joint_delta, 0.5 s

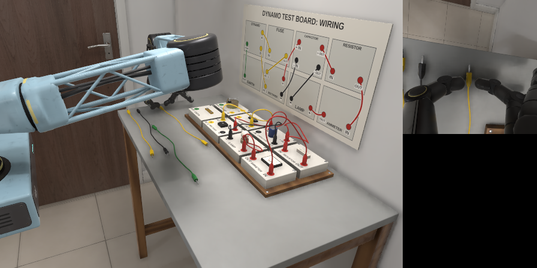R joints 8 81 84 94 96 -68 -98, 658 497 18, 6 26 -97, 100 4 7, 18, tips 0 -22 158, 30 125 157, 0 20 160, -30 125 157. Torso joints 479. Camera 241 -652 503, 42 79 -46, 89 -47 0

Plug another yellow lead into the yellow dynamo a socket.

R497511496499487505504499t500500500m500499500r500500499
